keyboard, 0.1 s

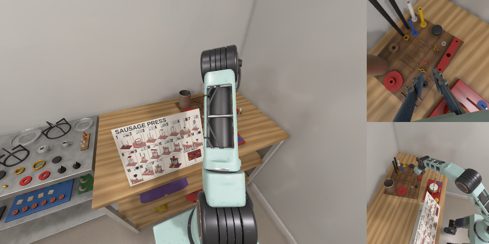R 224 563 754, 9 94 32, 97 0 -25, 30. Base. Camera 709, 0 70 71, 100 0 0

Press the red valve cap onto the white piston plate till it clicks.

> d1 f18 w12 e2
